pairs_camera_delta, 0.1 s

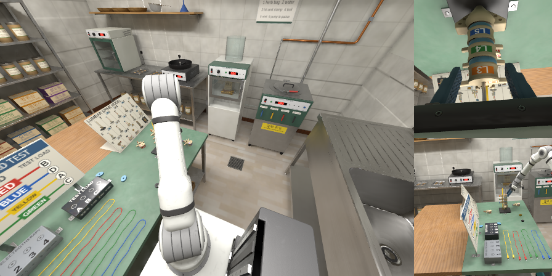R -303 -37 918, -55 45 71, -38 63 -68, 61. Base. Head -68 43. Camera 777, 0 -74 -68

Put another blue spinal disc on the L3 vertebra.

position x=+14 y=+10 z=-19 rotation rx=+0.0 ry=+1.1 rz=+0.7 grip=+3 | base forward=+0 left=+0 turn_left=+0.0
